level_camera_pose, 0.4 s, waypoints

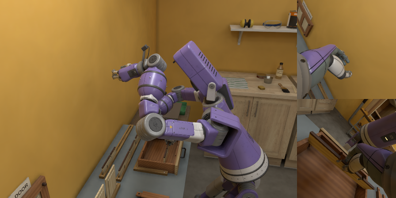R 114 911 1292, -7 99 -14, 99 5 -16, 3, tips 17 39 125, 22 58 124, 5 57 124, -10 40 66. L -149 382 1152, -48 20 85, 78 -35 53, 28, tips 15 -25 125, 24 -68 125, 7 -68 125, -10 -40 66. Base. Camera 1005, -1 42 91, 100 1 0
R528728573493599486599505484003t500500500i500500500m500500500r500500500 L463596538452520585578465553028t500500500i500500500m500500500r500500500 B500500500

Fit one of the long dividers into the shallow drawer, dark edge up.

R528729573493599486599505484000t500523490i499492497m500490495 Lr500500499
